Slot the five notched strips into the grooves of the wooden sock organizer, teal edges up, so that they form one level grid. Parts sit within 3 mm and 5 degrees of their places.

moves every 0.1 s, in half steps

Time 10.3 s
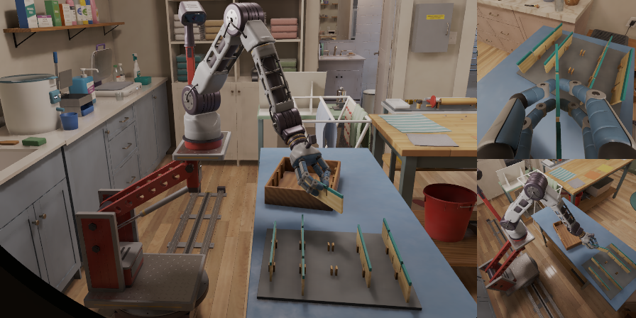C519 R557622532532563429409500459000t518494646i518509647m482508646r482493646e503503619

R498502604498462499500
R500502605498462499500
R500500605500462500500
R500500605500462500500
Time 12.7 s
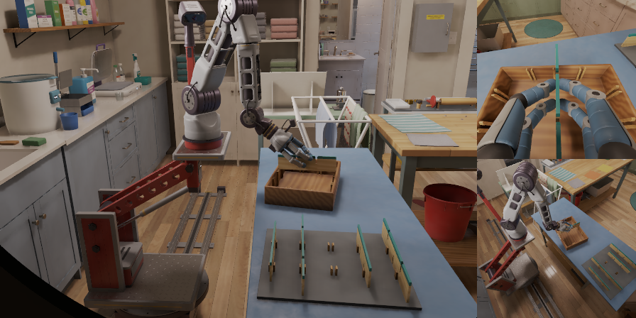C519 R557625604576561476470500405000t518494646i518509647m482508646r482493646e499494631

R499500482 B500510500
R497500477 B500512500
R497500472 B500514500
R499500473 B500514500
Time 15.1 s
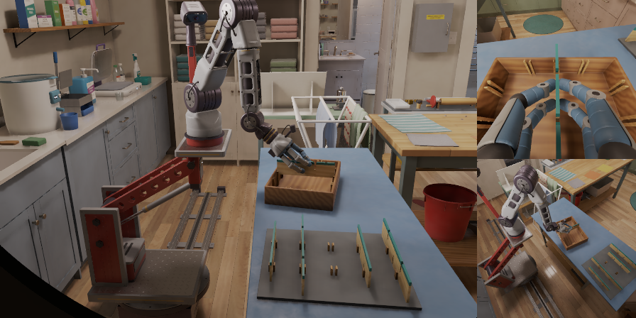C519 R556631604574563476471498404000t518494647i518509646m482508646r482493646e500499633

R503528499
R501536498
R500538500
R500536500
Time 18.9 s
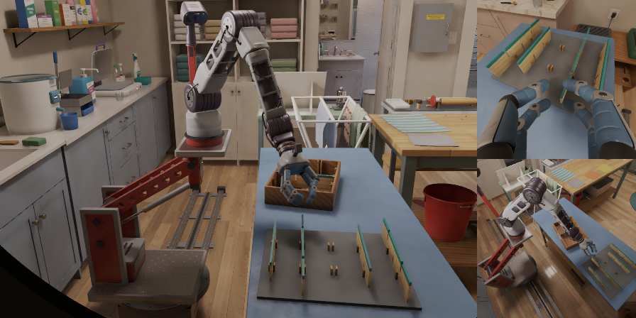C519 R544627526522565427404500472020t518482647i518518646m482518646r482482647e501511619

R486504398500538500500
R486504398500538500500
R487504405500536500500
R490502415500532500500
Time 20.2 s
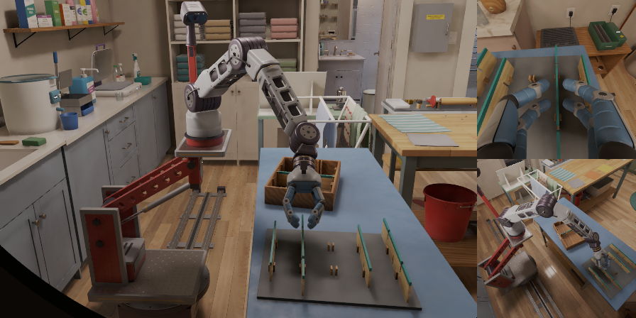C519 R538628493489565425401500514020t518482647i518518646m482518646r482482647e507531606

R500524500
R499534502
R499546502
R500548500
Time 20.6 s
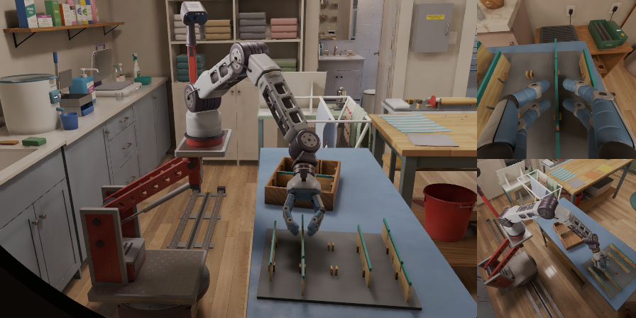C519 R538635493489565425401500514020t518482647i518518646m482518646r482482647e508535604

R500544500
R500534500t500502500i500499500m500499500r500502500
R500524500t500505500i500496500m500496500r500505500
R500514500t500505500r500505500
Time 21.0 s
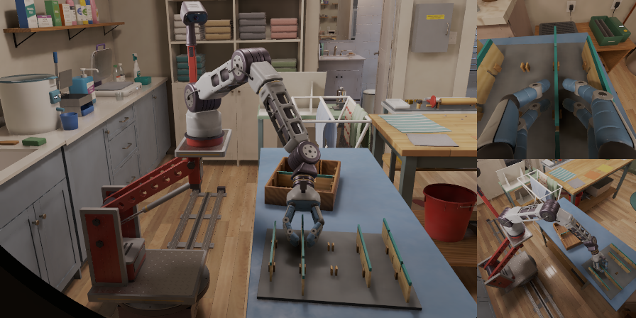C519 R538642493489565425401500514017t518484647i518517646m482517646r482484647e509540602

Rt500505500i500496500m500496500r500505500
R500502500t500505500i500495500m500496500r500505500
Rt500505500m500496500r500505500
Rt500505500i500495500m500496500r500505500
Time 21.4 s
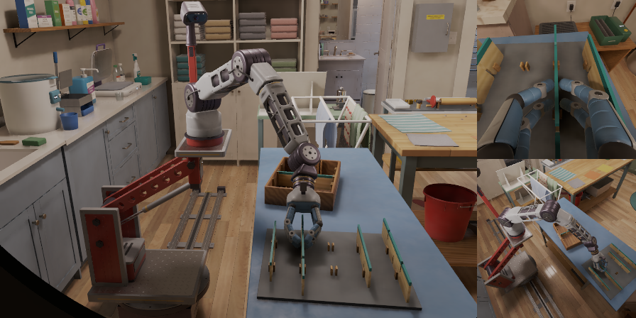C519 R538643493489565425401500514005t518490647i518512646m482512646r482490647e509540602

Rt500505500i500495500m500496500r500505500
Rt500501500i500499500m500496500r500505500
Rt500503498i500495498m500497499r500505498
R500494500t500508496i500488494m500489495r500512494
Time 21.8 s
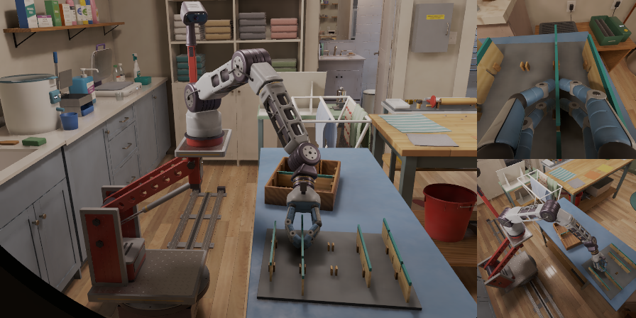C519 R538643493489565425401500514003t518492647i518511647m482510647r482492648e509540602

R500482500t500514493i500481491m500483491r500518490
R500464500t500514493i500480490m500481490r500520489
R500448500m500482491r500519490
R499434502
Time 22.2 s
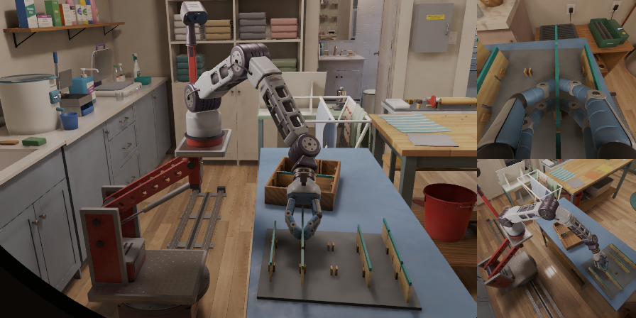C519 R538635493489565425401500514000t518494646i518509646m482509646r482494646e508536604

R499428506
R502436521
R505450539499502502500
R508470567500504500500
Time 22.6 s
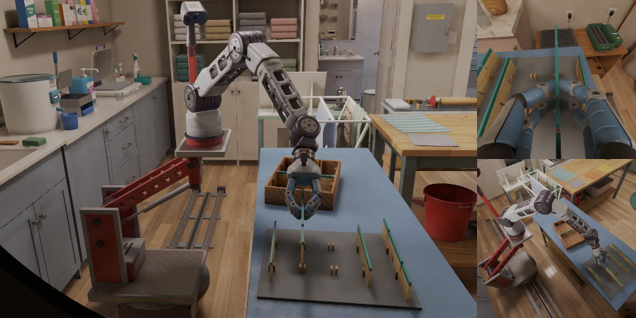C519 R539624497489565425401499514000t518494646i518509646m482509646r482494646e507526609

R510486587500504500500
R510496601500504500500
R510500607500504500500
R511502610500506500500
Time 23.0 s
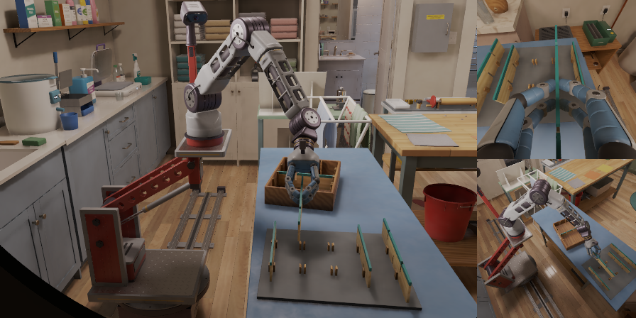C519 R541622519487564425401500517000t518494646i518509646m482509646r482494646e509515619

R513504610
R513504610499504502500
R511502610499506502500
R513502609500506500500
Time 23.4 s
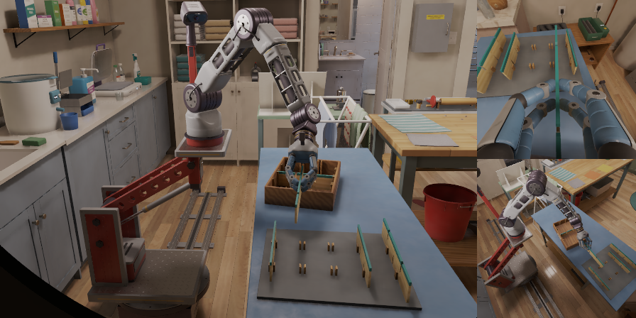C519 R543622542484564425402500520000t518494646i518509646m482509646r482494646e512508630

R511502610500506500500
R511502610
R513502610502504501500
R513502610500506500500
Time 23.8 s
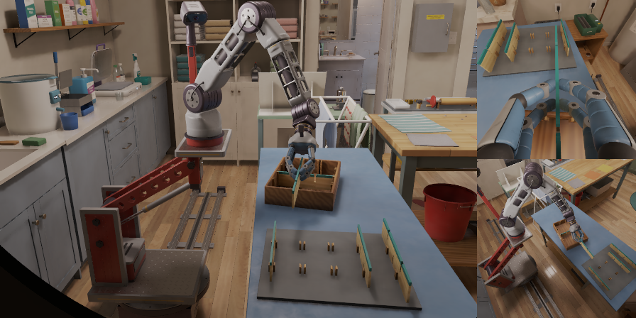C519 R545622562482563425403500523000t518494646i518509646m482509646r482494646e516503642

R513502609500506500500
R512504608500506500500
R511502610
R513502610500504500500
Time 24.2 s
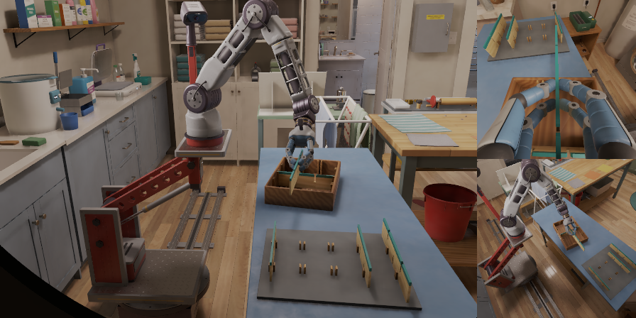C519 R548622587480563425403500526000t518494646i518509646m482509646r482494646e520500654

R513502609500504500500
R513506604502506501500
R509506598502506501500
R507510578
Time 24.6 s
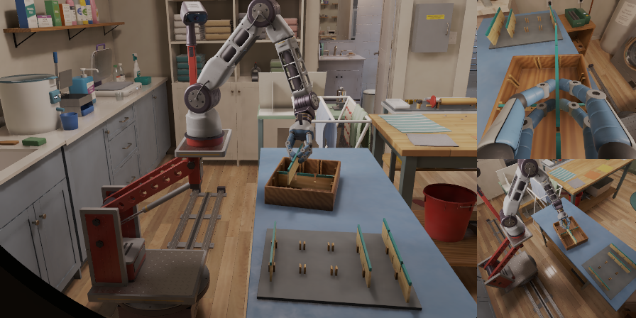C519 R550623608477563426404500529000t518494646i518509646m482509646r482494646e524499666

R506512555500502500500
R504514530
R502510514
R501506503
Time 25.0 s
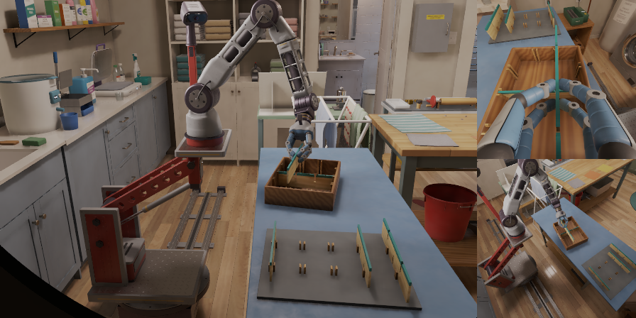C519 R551625614477563426405500530000t518494646i518509646m482509646r482494646e526500670

R500504500
hold
hold
hold
R502498496497500503500
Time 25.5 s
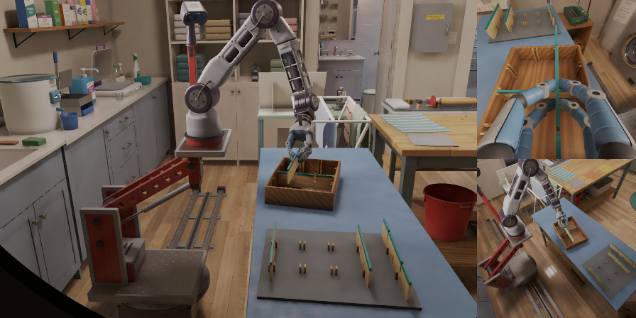C519 R551626614477563426405500530000t518494646i518509646m482509646r482494646e527500670

R501498492
R501502494497498503500
R499504497
R502510501
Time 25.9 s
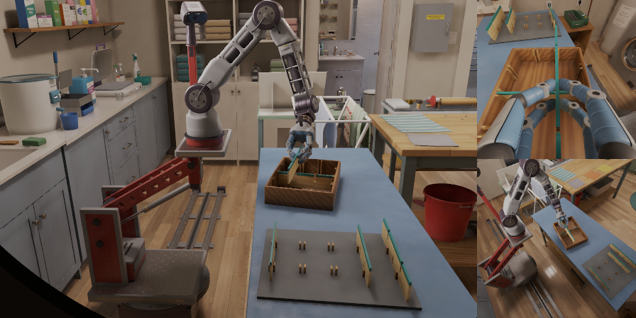C519 R551626613476561424404499529000t518494646i518509646m482509646r482494646e528501670

R500512500
R502512501
R501510503
R502508505
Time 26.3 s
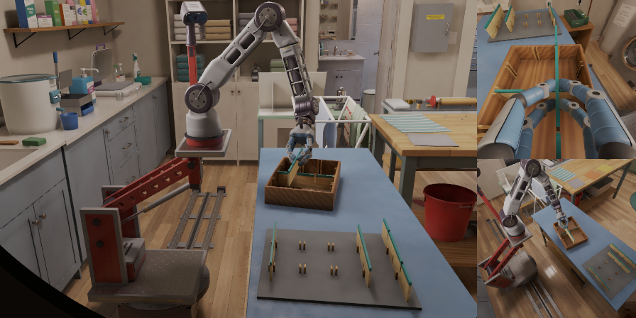C519 R551629613476561424404499529000t518494646i518509646m482509646r482494646e530503669

R500508504503500499500
R501506503
R500506500503500499500
R501510498503500499500
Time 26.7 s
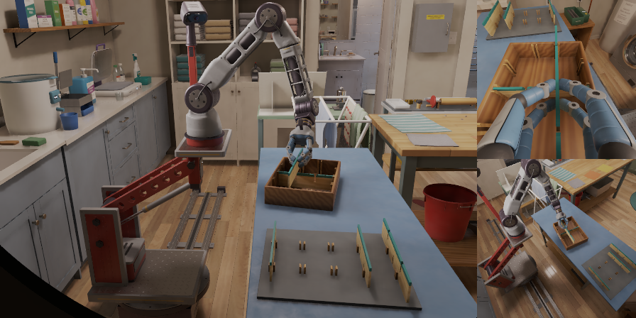C519 R551630613477562425404499529000t518494646i518509646m482509646r482494646e530503669

R499514497
R499522497
R499530497502500501500
R500536500
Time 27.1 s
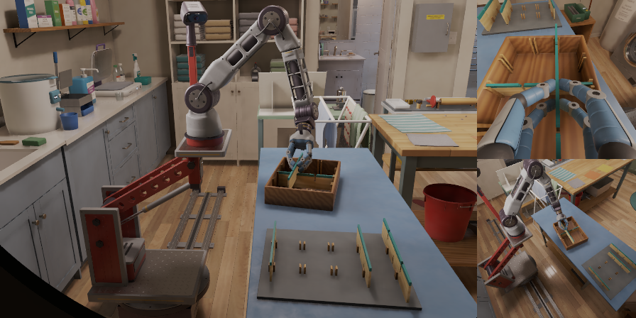C519 R551635613477563426404499529000t518494646i518509646m482509646r482494646e533506668

R500538500
R500536500
R500528500
R500518500
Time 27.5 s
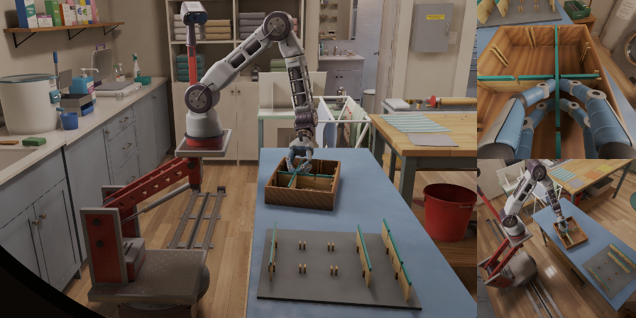C519 R551641613477563426404499529000t518494646i518509646m482509646r482494646e537511667

R500512500
R500506500
R500504500
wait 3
R500502500t500506497i500490496m500490496r500510496
Rt500499500i500499500m500499500r500501500
R500500500i500501500m500501500r500499500
R500498500
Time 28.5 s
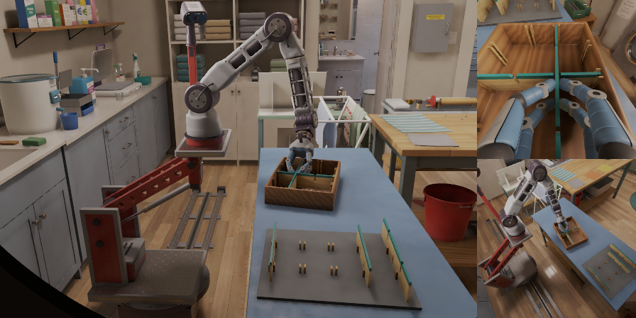C519 R551643613477563426404499529003t518492647i518511647m482510646r482492647e538512666

R500494500t500500499i500501500m500501500r500500499
R500486500t500499500r500499500
R498468499t500495500i500504500m500505500r500495500
R498450499t500490501i500508500m500509500r500490500
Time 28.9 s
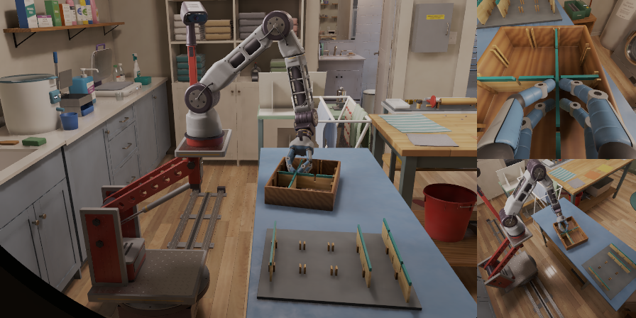C519 R551641613477563426404499529005t518491646i518512647m482512646r482491647e536510667

R500434500t500492500m500508500
R502426501t500495500i500504500m500504500r500494500
R500428500m500500501r500498500
R500438500i500499500m500499500
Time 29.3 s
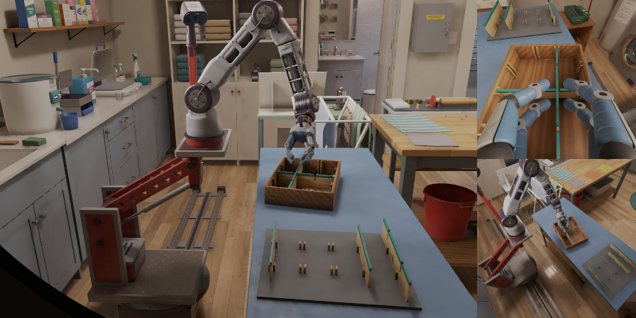C519 R551625613477563426404499529021t518482647i518519647m482519646r482482647e526500670

R500458500
R500474500
R500488500
hold
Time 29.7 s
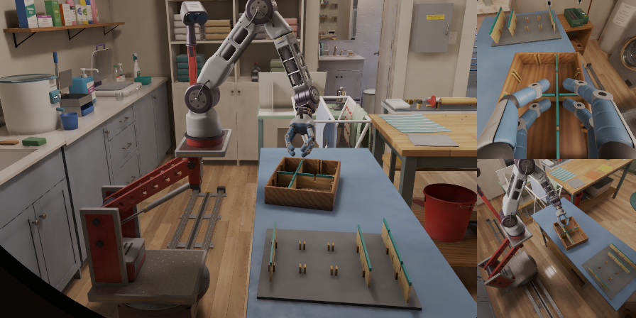C519 R551619613477563426404499529020t518482647i518518647m482518646r482482647e521496671

R500500500
hold
hold
B500493500
B500481500
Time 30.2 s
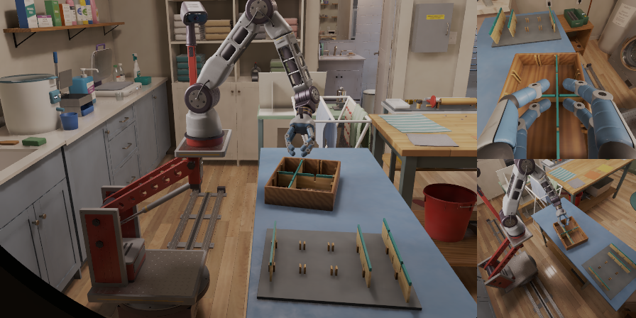C519 R551619612477563426404499529020t518482647i518518647m482518646r482482647e521496670

B500466500
B500454500
B499444500
B499437500
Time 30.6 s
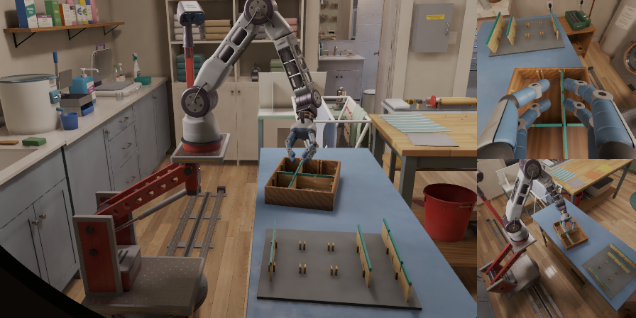C519 R549619592477563426404499529020t518482647i518518647m482518646r482482647e520496653

B500434500
B500434500
B500438500
B500445500
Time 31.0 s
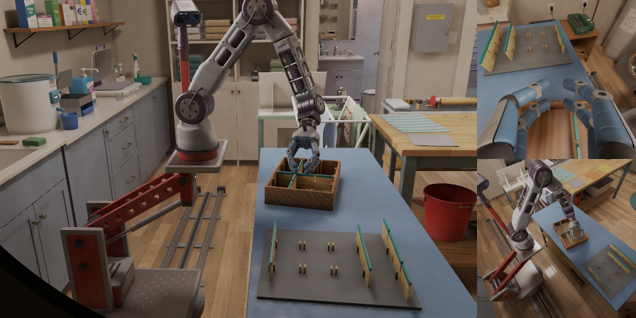C519 R547619565477563426404499529020t518482647i518518647m482518646r482482647e518496626

B499455500
B499467500
B500480500
hold
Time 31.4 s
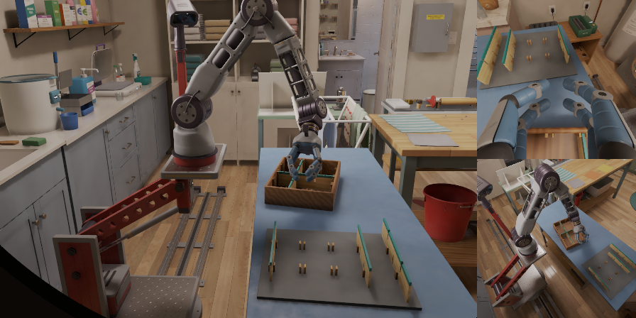C519 R546619553477563426404499529020t518482647i518518647m482518646r482482647e517496611

hold
hold
hold
hold
R506500492
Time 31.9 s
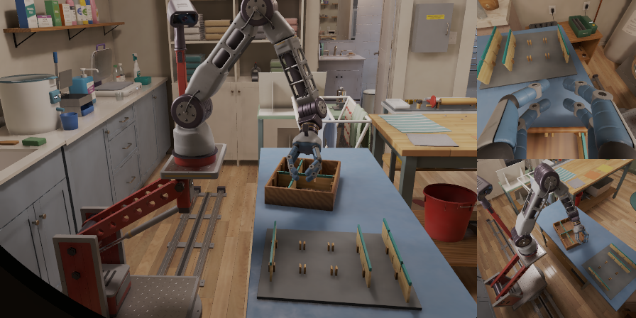C519 R546619554477563426404499529020t518482647i518518647m482518646r482482647e517496611

R513500480500498500500
R528502460
R540504443500496500500
R552504427501496498500
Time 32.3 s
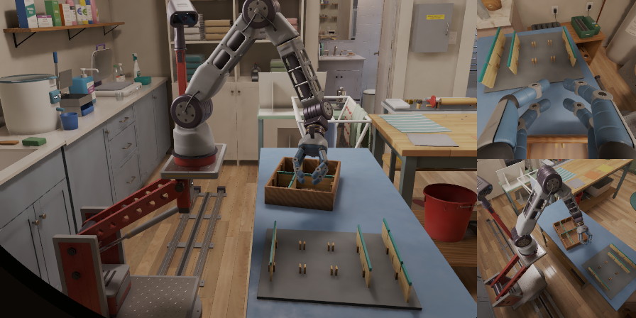C519 R551619546478563426404498528020t518482647i518518647m482518646r482482647e519498607

R558504418501494498500
R562504414501494498500
R562506414500494500500
R562504414498494499500
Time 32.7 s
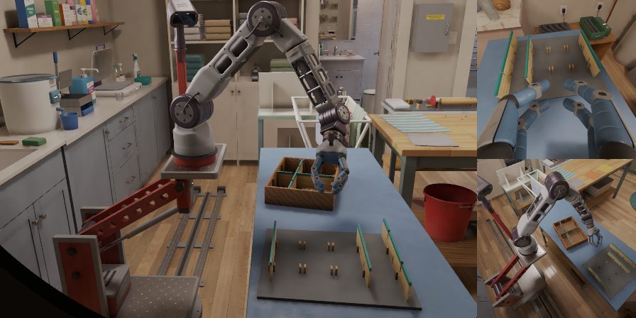C519 R562620531480564426403499525020t518482647i518518647m482518646r482482647e523505598

R562504414498492499500
R561504416501492498500
R562504414501494498500
R562504414499494497500
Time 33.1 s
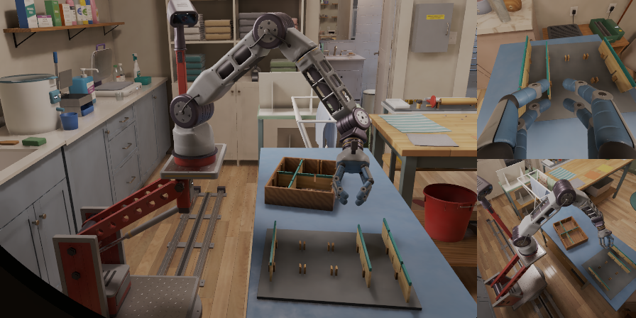C519 R575621513483565426402499521020t518482647i518518647m482518646r482482647e528513589

R562506414499494497500
R562504414501494498500
R561504416500494500500
R555504424498494499500
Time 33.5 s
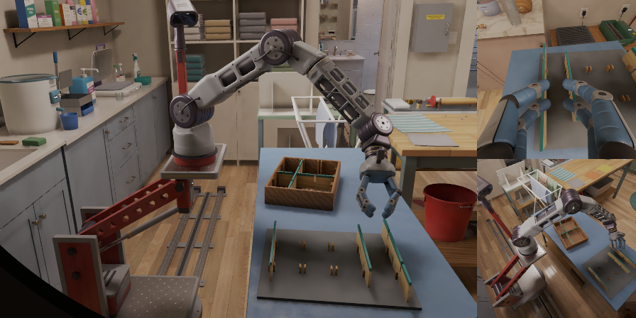C519 R589623493486565425402499517020t518482647i518518647m482518646r482482647e532526580

R549504434498494499500
R534502454
R519502471499496497500
R509500489
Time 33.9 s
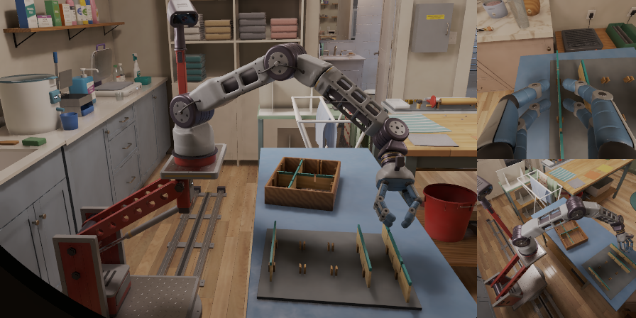C519 R596623483489565425401500515020t518482647i518518647m482518646r482482647e535535575

R505500493
R503500499500500500500
hold
hold
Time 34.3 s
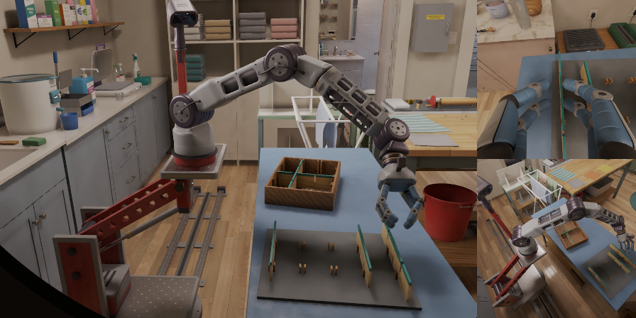C519 R597623482489565425401500514020t518482647i518518647m482518646r482482647e535535575

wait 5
R498502504
R496504505
R493508510502500501500
R491514511
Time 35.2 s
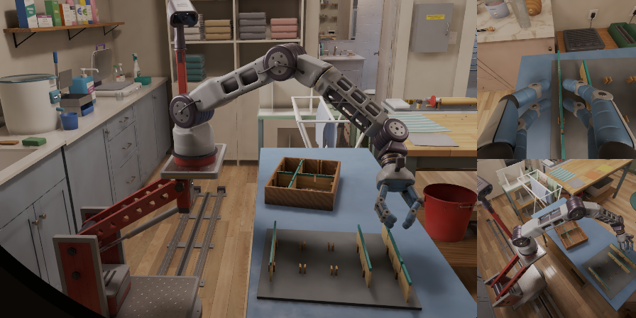C519 R596624483489565425401500514020t518482647i518518647m482518646r482482647e535534575

R491526511
R492538508
R496552505
R499558502
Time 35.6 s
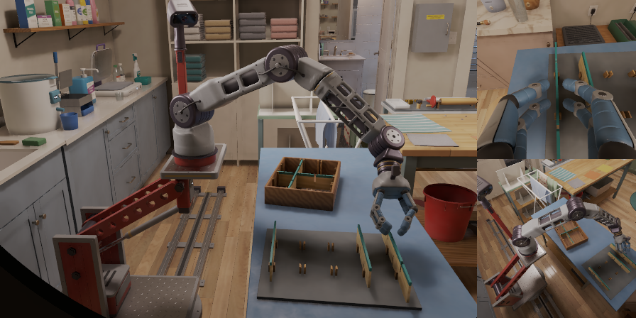C519 R595631485489565425401500514020t518482647i518518647m482518646r482482647e536537575

R500558500
R500550500t500502500i500498500m500499500r500502500
R500534500t500505500i500495500m500496500r500505500
R500520500i500495500
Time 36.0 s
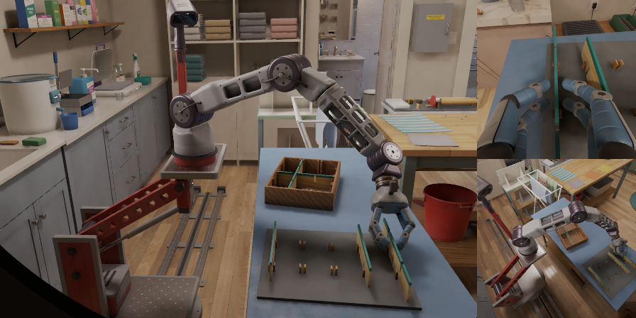C519 R595642485489565425401500514016t518484647i518516647m482517646r482484647e538543573

Rt500505500i500495500m500496500r500505500
Rt500505500i500495500m500495500r500505500
R500500500t500505500i500495500r500505500
Rt500505500i500495500m500495500r500505500
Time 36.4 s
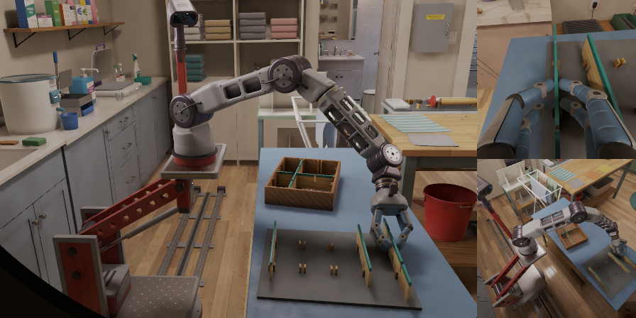C519 R595642485489565425401500514005t518490647i518511647m482513646r482489647e538544573

Rt500505500i500494500m500495500r500505500
Rt500500499i500499499m500495500r500505500
R500500500t500504498i500493497m500495498r500505498
R500494500t500509495i500486493m500488494r500512493
